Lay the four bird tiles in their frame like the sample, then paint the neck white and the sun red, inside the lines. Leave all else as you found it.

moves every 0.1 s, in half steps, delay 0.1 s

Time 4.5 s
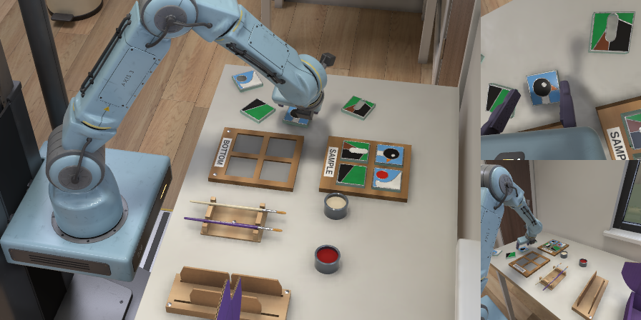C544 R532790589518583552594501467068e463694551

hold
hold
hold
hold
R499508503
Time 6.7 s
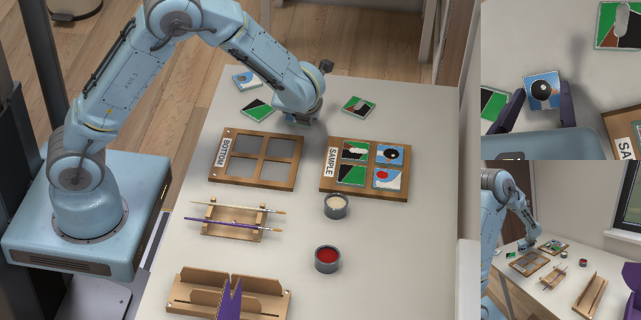C544 R532795590518583552594500467057e465696550

R499464498500504500500
R493452488499516498500
R486454475500532500500
R478470465500546500500
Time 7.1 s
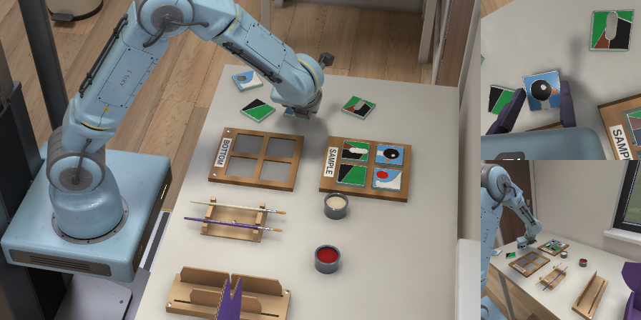C544 R532788589521583551592500462057e459693551

R478490459500552500500
R478498457500556500500
R477498455500556500500
R475500456500556500500
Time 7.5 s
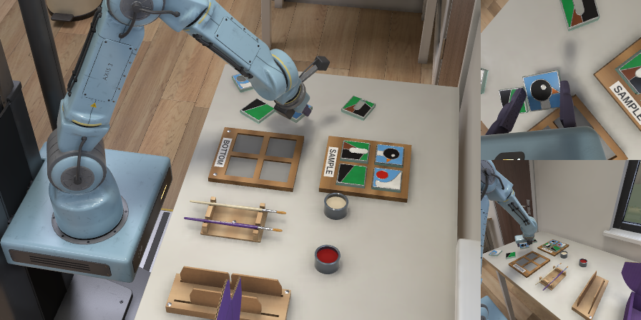C544 R527785580538583540572500430057e448687551

R474500454500556500500
R476500460500550500500
R480498463500544500500
R482500468500538500500
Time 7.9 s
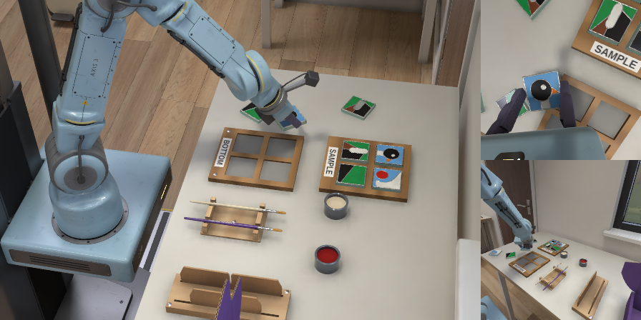C544 R522784571551583521538501407057e439683552

R485500476499532498500
R488502479498526501500
R489500481498524501500
R489500483500524500500
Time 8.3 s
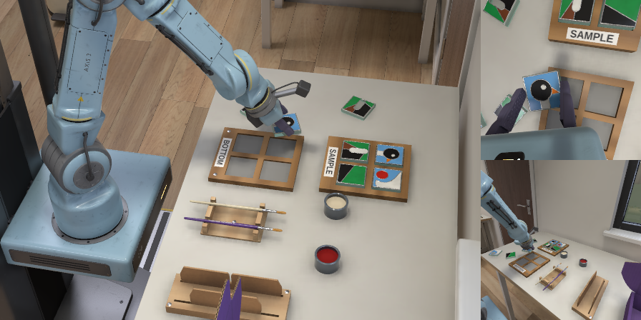C544 R518784565555583508514500401057e434683557

R488504479500526500500
R484508474500530500500
R481508473500534500500
R487514477500528500500
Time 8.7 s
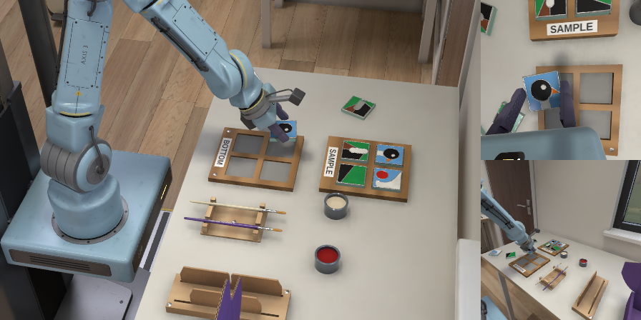C544 R515785560555583497494500400057e431683566

R493522488500516500500
R497520493
R499510498500502500500
R500502500
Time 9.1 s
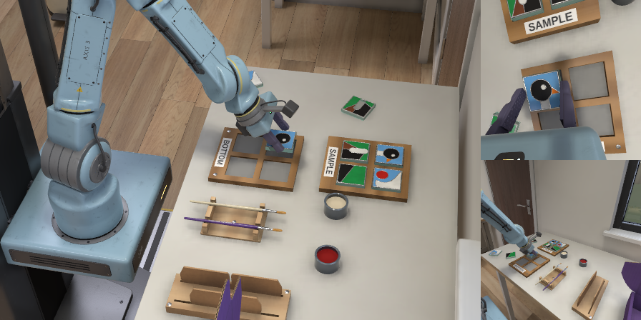C544 R513789557554583489480500402057e432685570

hold
hold
R500506500
R500512500
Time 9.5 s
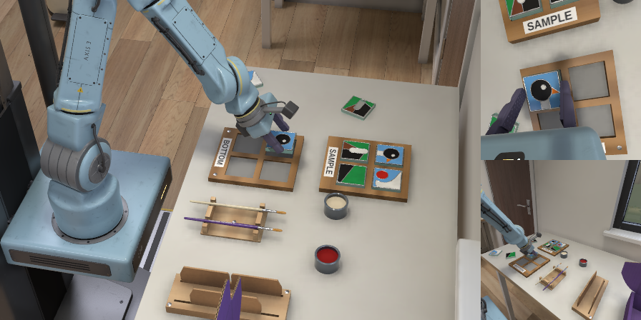C544 R513789557554583489479500402057e432685570

R500512500
R500508500
R500506500
R500506500
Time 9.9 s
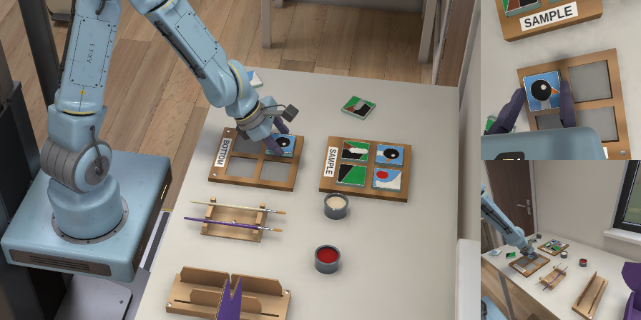C544 R513792557554583489480500402057e435685568

R500506500
R500506500
hold
hold
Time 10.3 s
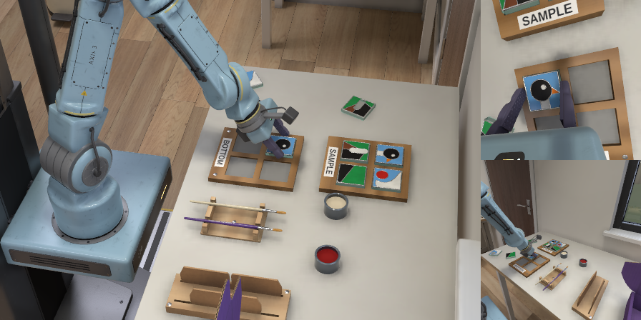C544 R513793557554583489479500402057e437685566

R500502500498500501510
R500502500498500501504
hold
hold
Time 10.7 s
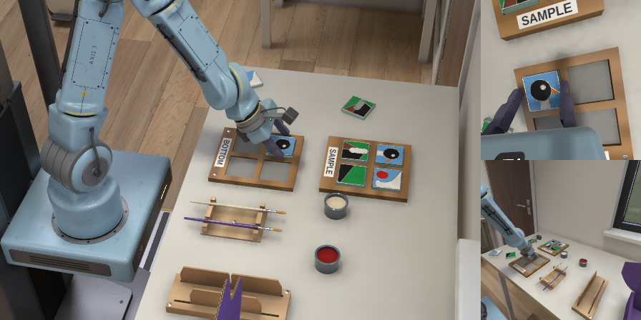C544 R513793557554583488479500402061e437685566

hold
hold
R499488498
R499476498
R498470507500498500500
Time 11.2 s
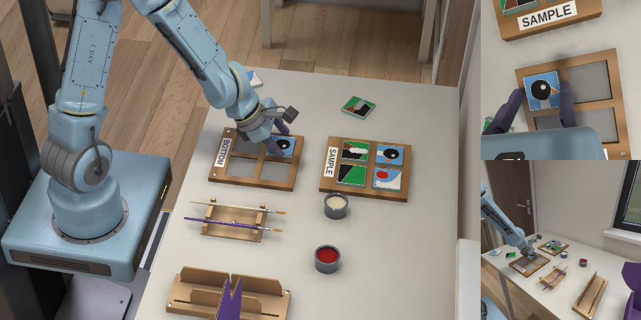C544 R513791556554583488479500402061e435685567

R497472520501494502500
R493474533501492502500
R491476540501490504500
R487486562500482506500
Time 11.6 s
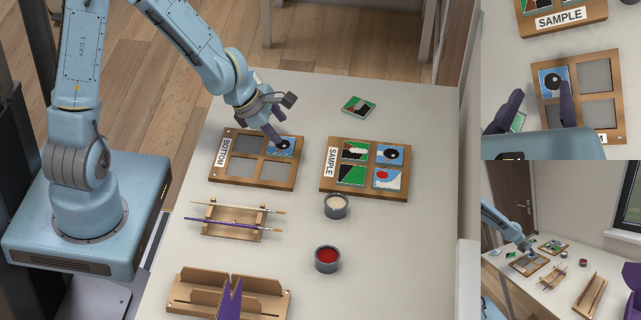C544 R512786561554584491483500401061e428686576

R481500586499476509503
R478506600500474511500
R478504602500474511500
R478504600500472511500
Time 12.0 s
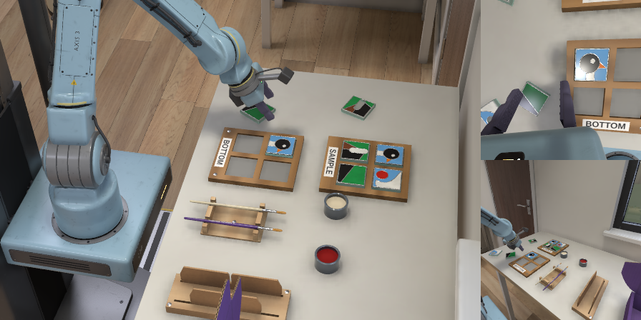C544 R508785581548587501502500400064e421688584

R478504600499472509500
R478504600499472509500
R477506598500474511503
R480512589499476509500
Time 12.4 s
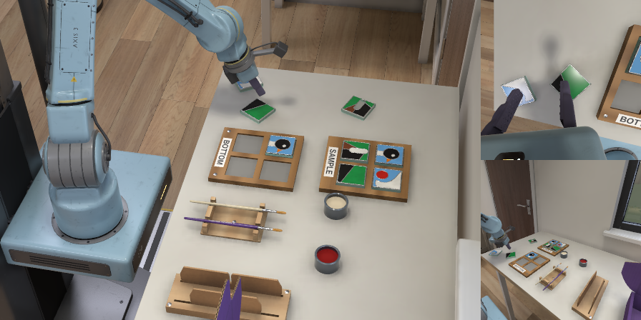C544 R503786603541591509523500403064e416691592

R482518577498478507500
R488522549498486505500
R497524520
R500516504
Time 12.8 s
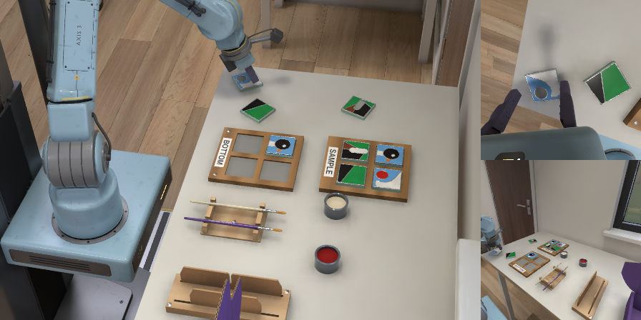C544 R500790617535593513535499406067e416695598

hold
hold
hold
hold
R498508501501498502500
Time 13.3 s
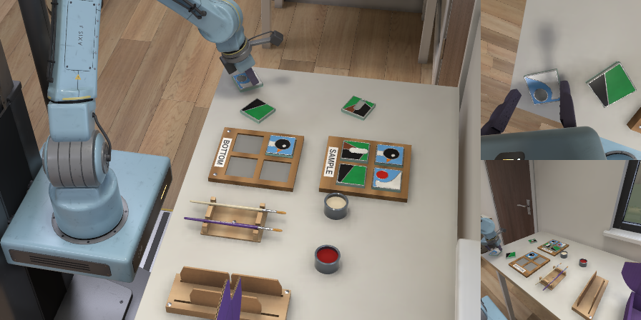C544 R500791617535593513535500406067e417695599

R496514500
R497514499
R498512501
R500510500
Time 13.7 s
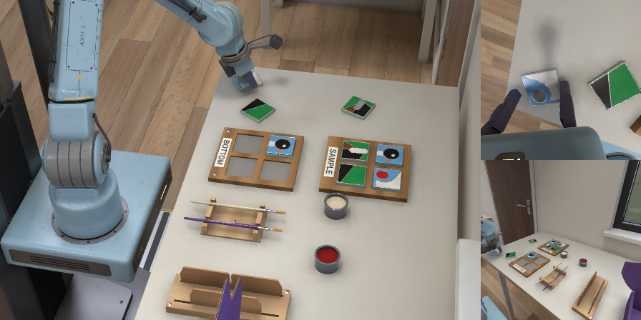C544 R499794617534593513536500407067e418695599

R500508500
hold
hold
R500500500502500499484
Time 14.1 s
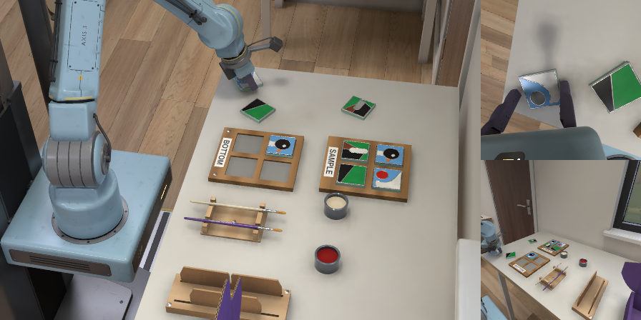C544 R499795617534593513536500407067e419696599

hold
hold
hold
hold
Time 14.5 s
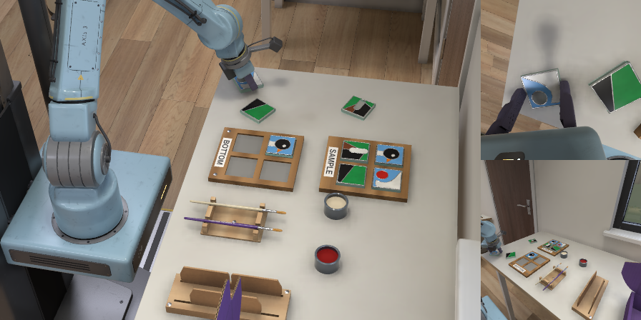C544 R499795617534593514536501407057e419695599

R500500500500500500492
hold
hold
R500482500
